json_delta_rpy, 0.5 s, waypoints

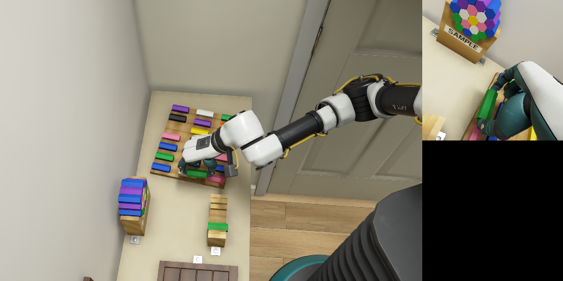R 392 -441 95, 3 4 -100, 90 -43 1, 32, tips 15 15 125, 15 78 125, 6 44 65, -10 41 58, -21 41 53. Camera 533 33 1040, -19 -50 -85, -95 32 2

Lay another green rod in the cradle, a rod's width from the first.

{"arm": {"position": {"x": -24.3, "y": 103.6, "z": 2.2}, "rotation": {"roll": 0.1, "pitch": -0.2, "yaw": 3.1}, "grip": 0.17, "thumb": {"thumb_x": 1.0, "thumb_y": 7.0, "thumb_z": -1.3}, "index": {"index_x": 0.6, "index_y": -7.5, "index_z": -0.7}, "middle": {"middle_x": 0.0, "middle_y": 0.0, "middle_z": 0.6}, "ring": {"ring_x": -1.0, "ring_y": 1.0, "ring_z": -0.9}, "little": {"little_x": 0.3, "little_y": 0.1, "little_z": -0.1}}}
